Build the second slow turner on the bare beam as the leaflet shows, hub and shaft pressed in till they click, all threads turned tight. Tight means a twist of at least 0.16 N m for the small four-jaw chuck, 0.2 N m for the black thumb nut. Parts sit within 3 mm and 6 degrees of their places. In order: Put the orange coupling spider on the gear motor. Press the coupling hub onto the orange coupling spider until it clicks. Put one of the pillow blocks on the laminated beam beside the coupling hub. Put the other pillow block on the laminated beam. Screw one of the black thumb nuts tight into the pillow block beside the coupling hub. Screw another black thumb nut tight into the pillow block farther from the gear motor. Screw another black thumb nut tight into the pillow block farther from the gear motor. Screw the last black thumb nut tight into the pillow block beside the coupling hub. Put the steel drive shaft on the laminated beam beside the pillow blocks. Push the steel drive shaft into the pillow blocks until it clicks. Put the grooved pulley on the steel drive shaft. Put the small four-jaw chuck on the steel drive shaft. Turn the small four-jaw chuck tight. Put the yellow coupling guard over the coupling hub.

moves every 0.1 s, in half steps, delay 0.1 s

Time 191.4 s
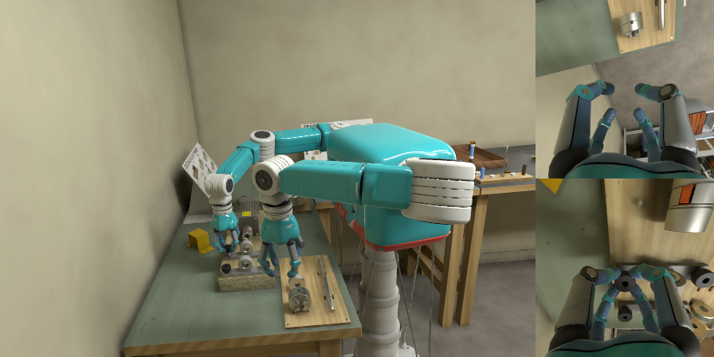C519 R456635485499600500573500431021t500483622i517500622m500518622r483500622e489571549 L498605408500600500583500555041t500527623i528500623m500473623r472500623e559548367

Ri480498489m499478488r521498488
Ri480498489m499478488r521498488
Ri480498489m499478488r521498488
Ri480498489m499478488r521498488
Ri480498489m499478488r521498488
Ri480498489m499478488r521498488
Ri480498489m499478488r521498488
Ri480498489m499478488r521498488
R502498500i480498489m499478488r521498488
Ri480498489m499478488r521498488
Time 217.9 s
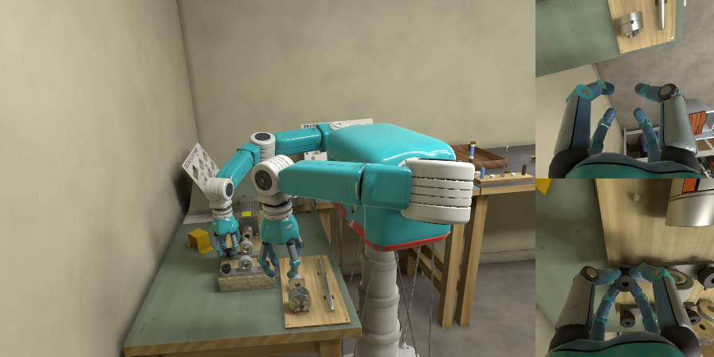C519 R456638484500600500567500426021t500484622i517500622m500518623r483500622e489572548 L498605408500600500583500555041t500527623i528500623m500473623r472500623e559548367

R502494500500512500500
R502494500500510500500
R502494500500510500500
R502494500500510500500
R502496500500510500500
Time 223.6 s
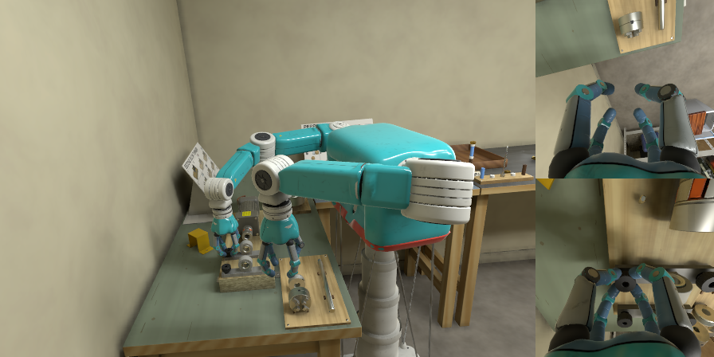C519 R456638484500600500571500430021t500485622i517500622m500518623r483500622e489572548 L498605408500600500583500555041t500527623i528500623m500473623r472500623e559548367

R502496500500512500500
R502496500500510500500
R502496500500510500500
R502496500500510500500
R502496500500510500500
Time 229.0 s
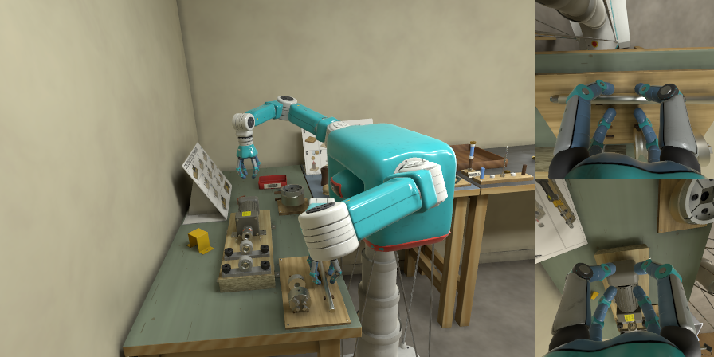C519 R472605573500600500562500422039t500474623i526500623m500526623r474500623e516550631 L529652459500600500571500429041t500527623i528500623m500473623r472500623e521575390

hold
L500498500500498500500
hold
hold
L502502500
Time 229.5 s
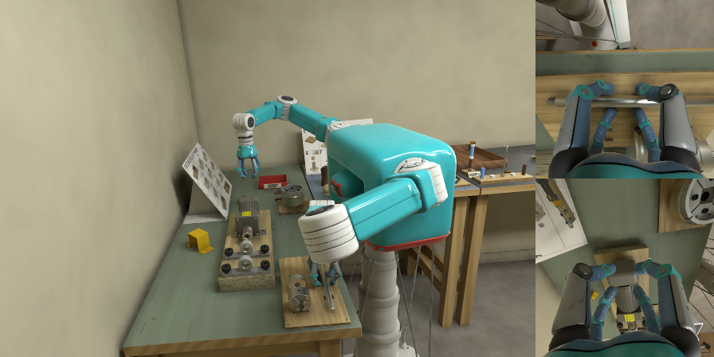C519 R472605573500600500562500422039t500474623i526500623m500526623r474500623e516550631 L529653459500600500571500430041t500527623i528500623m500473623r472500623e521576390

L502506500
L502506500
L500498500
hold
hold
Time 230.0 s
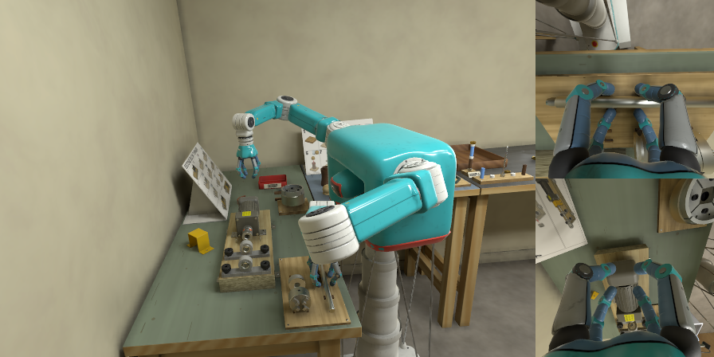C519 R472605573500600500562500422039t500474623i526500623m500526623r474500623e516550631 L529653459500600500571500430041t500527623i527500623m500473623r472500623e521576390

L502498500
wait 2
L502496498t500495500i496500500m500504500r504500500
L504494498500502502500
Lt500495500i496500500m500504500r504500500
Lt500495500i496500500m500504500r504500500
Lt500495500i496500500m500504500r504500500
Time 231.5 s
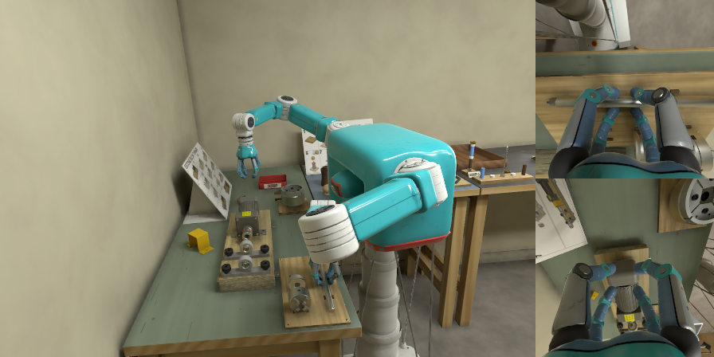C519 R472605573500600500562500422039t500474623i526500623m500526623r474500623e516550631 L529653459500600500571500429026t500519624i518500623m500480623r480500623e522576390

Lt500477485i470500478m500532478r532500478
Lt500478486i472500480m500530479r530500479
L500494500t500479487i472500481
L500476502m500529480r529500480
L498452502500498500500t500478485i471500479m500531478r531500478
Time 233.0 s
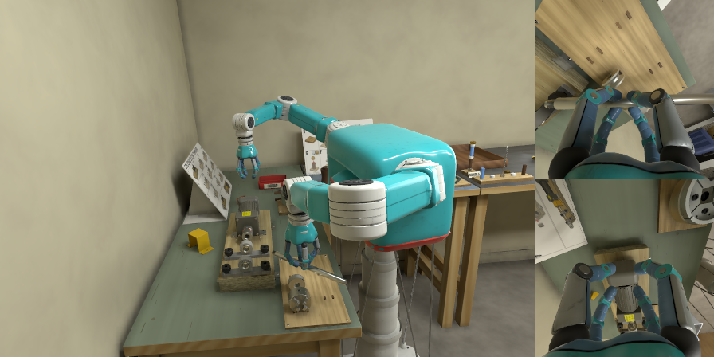C519 R472605573500600500562500422039t500474623i526500623m500526623r474500623e516550631 L512631448500600501599500512016t500513621i515500621m500484622r484500622e533560379

L451494464500416500500e511500491
L451494464500416500500e509504491
L449494466500414500500t500474481i464499469m500538467r538499466e502500498
L449494466500414500500e502496498
L451496466500416500500
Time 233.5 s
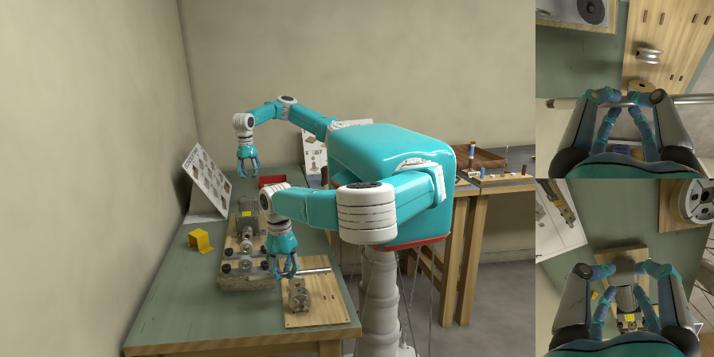C519 R472605573500600500562500422039t500474623i526500623m500526623r474500623e516550631 L497631437500600501553499585016t500513621i515500621m500484622r484500622e536560377

L451496466500416500500
L451494466500414500500
L449494466500414500500
L449496466500416500500
L453498466500418500500i464499469r538499465e489502509
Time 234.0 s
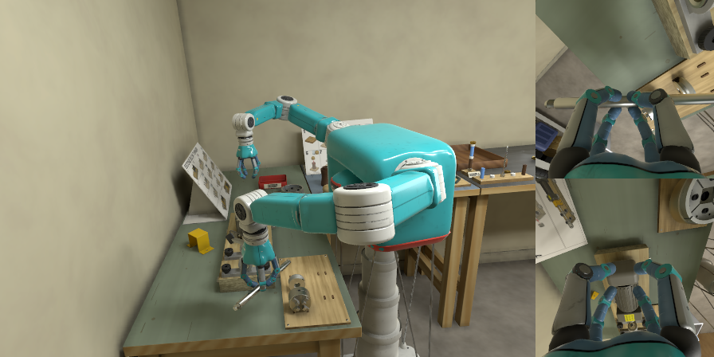C519 R472605573500600500562500422039t500474623i526500623m500526623r474500623e516550631 L484630429500600501484499599016t500513621i515500621m500484622r484500622e534561378

L460504473500430500500e489504509
L467512483500446500500e487506511
L482520500500470500500
L495518516500490502500
L503510514
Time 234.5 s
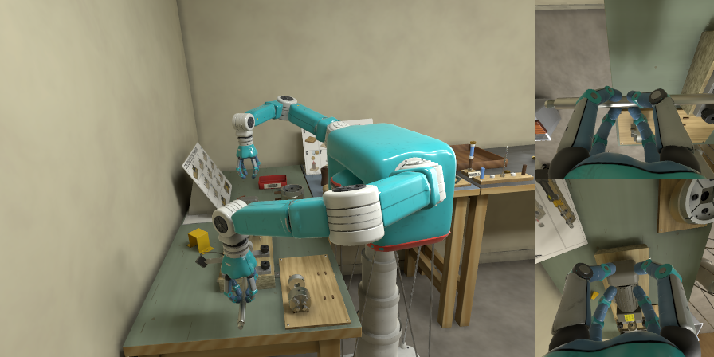C519 R472605573500600500562500422039t500474623i526500623m500526623r474500623e516550631 L472634422500600502428499569016t500513621i515500621m500484622r484500622e531563381

Li464499470m501538467r538499465
Lt500474482i464499470m501538467r538499465
L502494500502500500500i464499470m501538467r538499465
Li464499469m501538467r538499465
Li464498469m501538467r538499464
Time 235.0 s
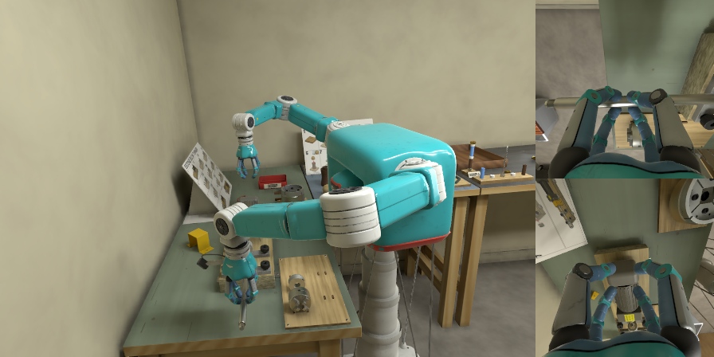C519 R472605573500600500562500422039t500474623i526500623m500526623r474500623e516550631 L472636424499600501428499569016t500513621i515500621m500484622r484500622e530564382

Li464498469m501537467r538499464
Li464498469m501537467r538499464
Li464498470m501538467r538498465
Li464498470m501538467r538498465
Li464498469m501538467r538498464
Li464498469m501537467r538498464
Li464498469m501537467r538498464
Li464498469m501538467r538498464
L500496504502500500500t500475482i464498469m501538467r538498464
L497496508506502501500i464498469m501538467r538498464
L497496510i464498469m501538467r539498464
L499496508i464498469m501538467r539498464
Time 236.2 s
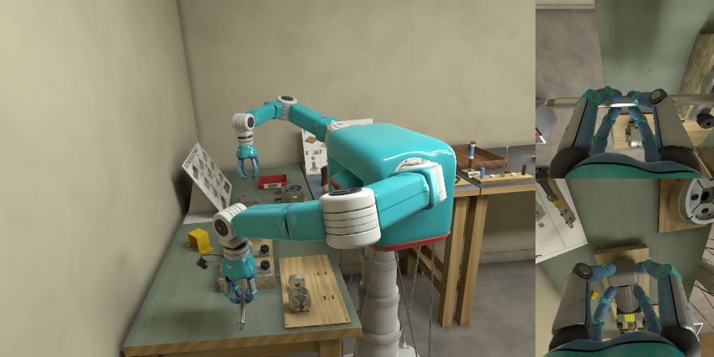C519 R472605573500600500562500422039t500474623i526500623m500526623r474500623e516550631 L472636425499600504428497569016t500513621i515500621m500484622r484500622e530564382

L501494508i464498469m501538466r539498463
L501494506i464498469m501538466r539498463
L502494504i464498469m501538466r539498463
L502494504i464498469m501538466r539498463
L502494504i464498469m501538466r539498463
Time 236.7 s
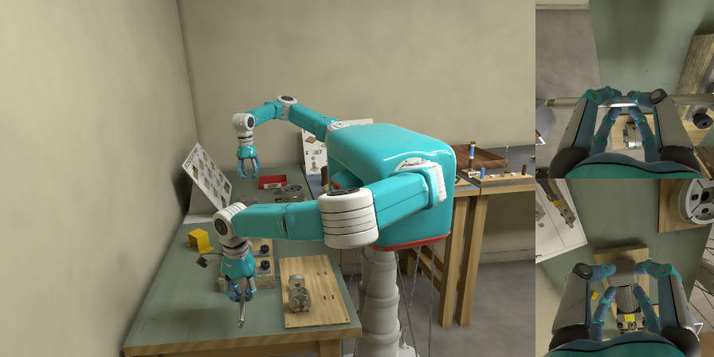C519 R472605573500600500562500422039t500474623i526500623m500526623r474500623e516550631 L471636426499600505428496569016t500513621i515500621m500484622r484500622e529564382

L501494506i464498469m501538466r539498463
L501494506i464498469m501538466r539498463
L501494506i464498469m501538466r539498463
L501496506i464498469m501538466r539498463
L501496506i464498469m501538466r539498463
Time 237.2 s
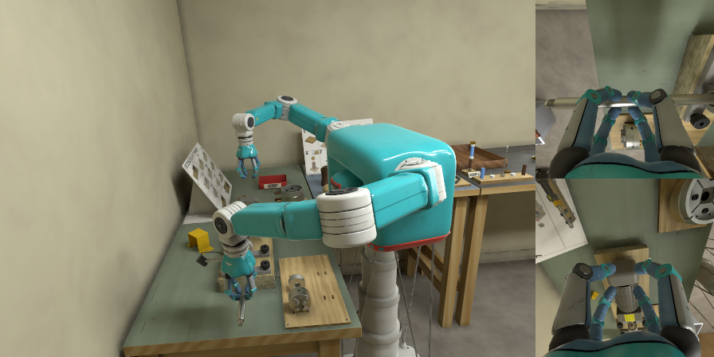C519 R472605573500600500562500422039t500474623i526500623m500526623r474500623e516550631 L471636428499600505428496569016t500513621i515500621m500484622r484500622e528564383

L501494508i464498469m501538466r539498463
L503494510t500475483i464497469m501538466r539498463
L503494512i464497469m501538466r539498463
L501496512i464497469m501538467r539498463
L501496512i464497469m501538466r539498463
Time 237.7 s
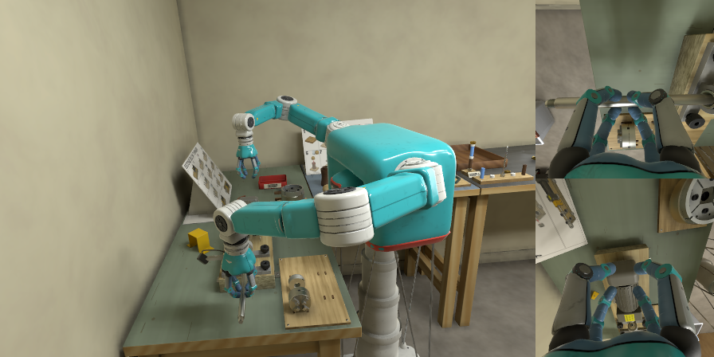C519 R472605573500600500562500422039t500474623i526500623m500526623r474500623e516550631 L471636430499600505428496569016t500513621i515500621m500484622r484500622e528564384

L501496512i464497469m501538466r539498463
L501494512i464497469m501538465r539498463
L501494512i464497469m501538466r539498463
L501496512i464497469m501538466r539498463
L501496512i464497469m501538466r539498463
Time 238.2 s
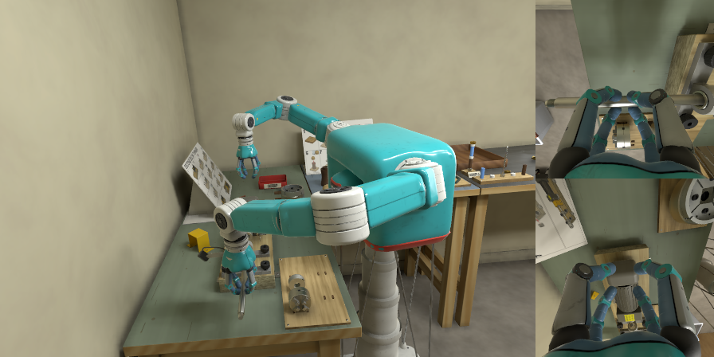C519 R472605573500600500562500422039t500474623i526500623m500526623r474500623e516550631 L471636433499600505428496569016t500513621i515500621m500484622r484500622e526565385

L501496512i464497469m501538466r539498463
L503496512t500476483i464497469m501538465r539498462
L501496512i464497469m501538465r539498462
L501494512i464497469m501538465r539498462
L501494508i464497469m501538465r539497462
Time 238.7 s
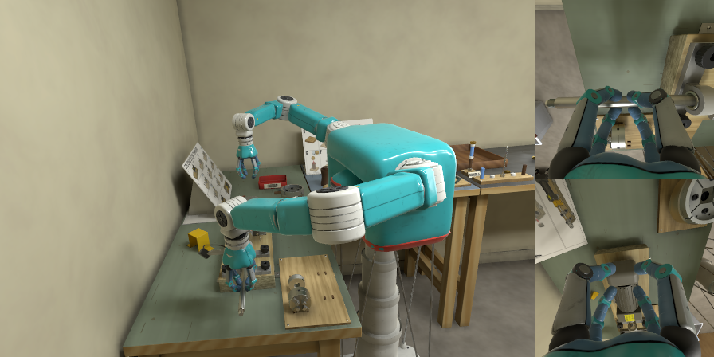C519 R472605573500600500562500422039t500474623i526500623m500526623r474500623e516550631 L471636437499600505428496570016t500513621i515500621m500484622r484500622e525565387

L502496504i464497469m501538465r539497462
Li464497469m501538465r539497462
Lt500476484i464497469m501538466r539497462
Li464497469m501538465r539497462
L502496502i464497469m501538465r539497462
L501496508i464497469m501538465r539497462
L501494512i464497469m501538466r539497462
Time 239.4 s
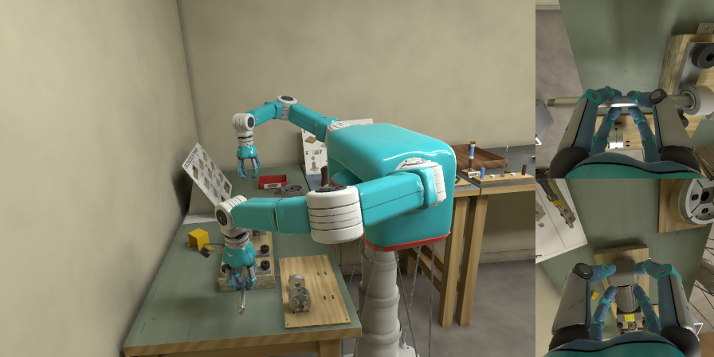C519 R472605573500600500562500422039t500474623i526500623m500526623r474500623e516550631 L471636438499600505428496569016t500513621i515500621m500484622r484500622e524565388

L501494512i464497469m501538465r539497462
L501496512i464497469m501538465r539497462
L501496512i464497469m501538465r539497462
L501494512i464497469m501538465r539497462
L501494512i464497469m501538465r539497462
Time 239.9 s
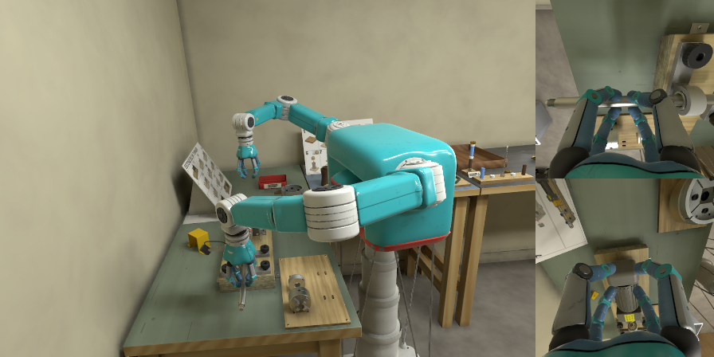C519 R472605573500600500562500422039t500474623i526500623m500526623r474500623e516550631 L471636441499600505428496570016t500513621i515500621m500484622r484500622e523565389

L501496512i464497469m501538465r539497462
L501496512i464497469m501538465r539497462
L501494512i464497469m501538465r539497462
L501494512i464497469m501538465r539497462
L501496512i464497469m501538465r539497461
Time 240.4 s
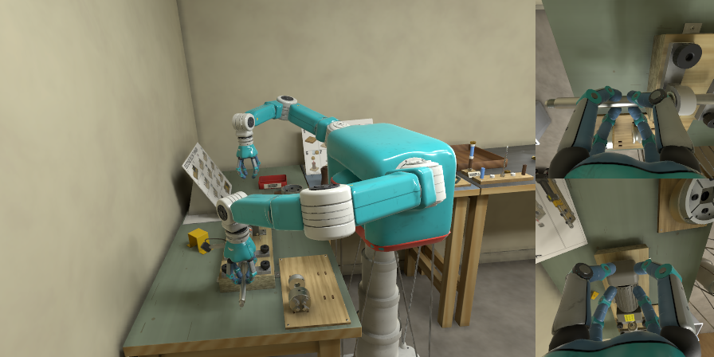C519 R472605573500600500562500422039t500474623i526500623m500526623r474500623e516550631 L471636444499600505428496569016t500513621i515500621m500484622r484500622e522565391

L501496512i464497469m501538465r539497461
L501494512i464497469m501538465r539497461
L501494512i464497469m501538465r539497461
L501496512i464497469m501538465r539497461
L501496512i464497469m501538465r539497461
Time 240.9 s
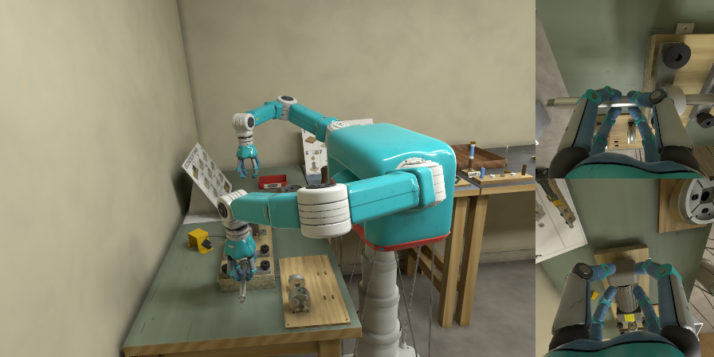C519 R472605573500600500562500422039t500474623i526500623m500526623r474500623e516550631 L471636447499600505428496569016t500513621i515500621m500484622r484500622e520565393

L501496512i464497469m501538465r539497461
L499496510t500477485i464497469m501538465r539497461
L499496508i464497469m501538465r539497461
L499494506i464496470m501538465r539497462
L499496508i464496469m501538465r539497461
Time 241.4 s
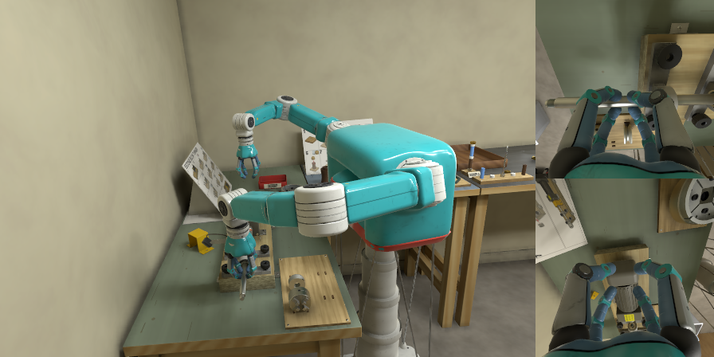C519 R472605573500600500562500422039t500474623i526500623m500526623r474500623e516550631 L471636450500600505428496570016t500513621i515500621m500484622r484500622e519565395

L501496508i464496470m501538465r539497462
L501496508i464496469m501538464r539497461
L499496510i464496469m501538465r539497461
L499496510i464496469m501538465r539497461
Li464496469m501538465r539497461
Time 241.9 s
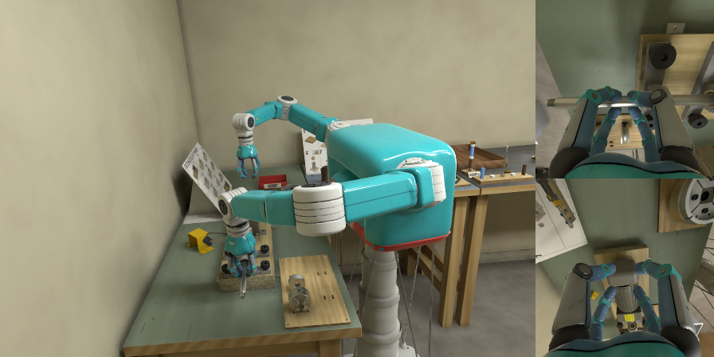C519 R472605573500600500562500422039t500474623i526500623m500526623r474500623e516550631 L471636451500600505428497569016t500513621i515500621m500484622r484500622e518565396

Li464496469m502538466r539497461
Li464496469m502538465r539497461
Li464496469m502538465r539497461
L502496500i464496469m502538465r539497461
Li464496469m502538465r539497461
Li464496469m502538465r539497461
Li464496469m502538465r539497461
Li464496469m502538465r539497461
Li464496469m502538466r539497461
Lt501477486i464496469m502538466r539497461
Li464496469m502538465r539497461
Lt501479487i466498473m502536469r537498466
Lt500490495i483498490m501519489r520498488
Lt500500499i501500500m500500501r499500500
Lt500502500i502500500m500498500r498500500
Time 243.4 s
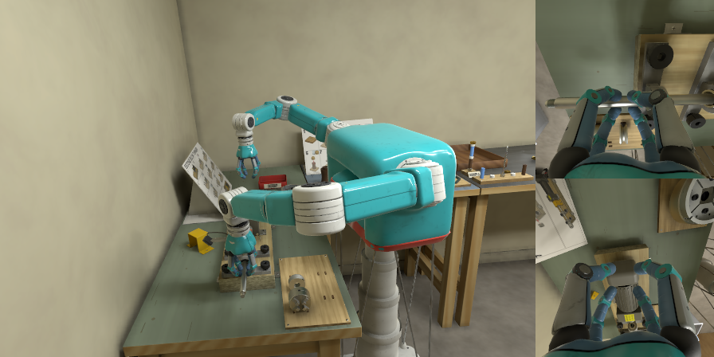C519 R472605573500600500562500422039t500474623i526500623m500526623r474500623e516550631 L471636452499600505428496569017t500514622i515500622m500484622r484500622e518565396

Lt500502500i503500500m500498500r497500500
Lt500503500i503500500m500497499r497500500
Lt500508500i507500500m500494499r494500500
Lt500509501i507500501m500492500r493500500
Lt500506501r495500500
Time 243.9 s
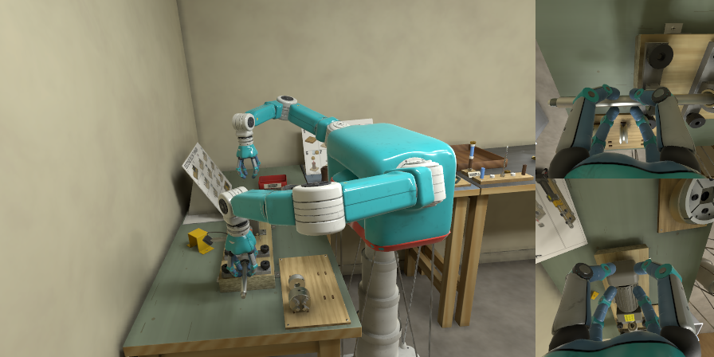C519 R472605573500600500562500422039t500474623i526500623m500526623r474500623e516550631 L471636452499600505428496569025t500518622i518500622m500480622r480500623e518565396

Li503500501m500498501
hold
L503492492496500500500
L502484480492500499500i501500500
L502484458492500499500
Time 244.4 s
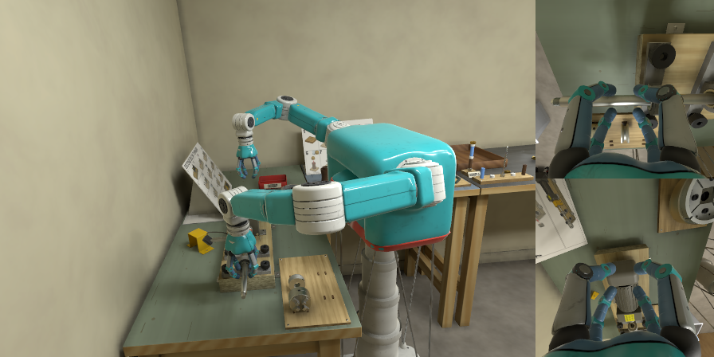C519 R472605573500600500562500422039t500474623i526500623m500526623r474500623e516550631 L471635451500600503428498569038t500525623i525500623m500474623r474500623e518565396

L503490436
L507498422
L507502414
L507508416
L505512422
